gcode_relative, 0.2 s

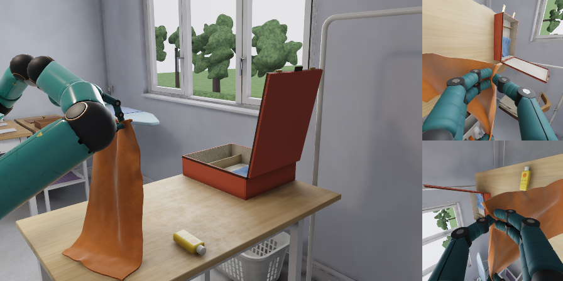R 534 -48 436, 78 0 -62, -62 -3 -78, 0, tips 0 -4 146, 12 10 145, -12 11 145. L 535 146 441, 78 3 -62, 62 -3 78, 0, tips 0 6 146, 12 -9 146, -12 -10 146. Base. Camera 107 -956 624, 62 74 -25, 76 -65 -1

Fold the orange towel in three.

T1 G91 G1 X0.2 Y1.2 Z1.1 A-0.1 B-0.5 C-0.1 S0.0
T2 G91 G1 X-0.5 Y0.4 Z1.5 A-0.2 B-0.3 C-0.1 S0.0
